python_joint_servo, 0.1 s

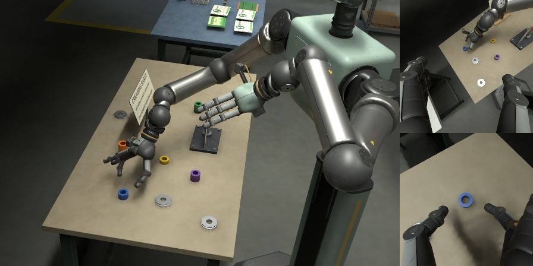R joints 24 38 -34 91 -44 -33 146, 636 -190 917, 55 32 -77, 51 -86 0, 64, tips 0 -42 145, 23 102 129, 0 40 146, -23 102 129. L joints 92 46 -53 144 -84 -1 -153, 428 51 1300, 44 -51 -74, -89 -36 -27, 126, tips 0 76 145, 23 -74 147, 0 -74 147, -23 -74 147. Torso joints 878. Base. Camera 954 1088 2065, -33 -74 -58, -93 36 7
right.servo_j([0.424, 0.662, -0.597, 1.593, -0.765, -0.580, 2.544])
right.gripper.move(0.064)
right.move_thumb(0.000, -0.042, 0.145)
right.move_index(0.023, 0.102, 0.129)
right.move_middle(0.000, 0.040, 0.146)
right.move_ring(-0.023, 0.102, 0.129)
left.servo_j([1.601, 0.795, -0.932, 2.519, -1.464, -0.020, -2.670])
left.gripper.move(0.126)
left.move_thumb(0.000, 0.076, 0.145)
left.move_index(0.023, -0.074, 0.147)
left.move_middle(0.000, -0.074, 0.147)
left.move_ring(-0.023, -0.074, 0.147)
torso.move(0.878)
base.move(0.000, 0.000, 0.000)

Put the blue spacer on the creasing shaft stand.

right.servo_j([0.440, 0.652, -0.625, 1.562, -0.741, -0.581, 2.536])
right.gripper.move(0.065)
right.move_index(0.023, 0.102, 0.130)
right.move_ring(-0.023, 0.102, 0.130)
left.servo_j([1.602, 0.796, -0.930, 2.520, -1.463, -0.018, -2.669])
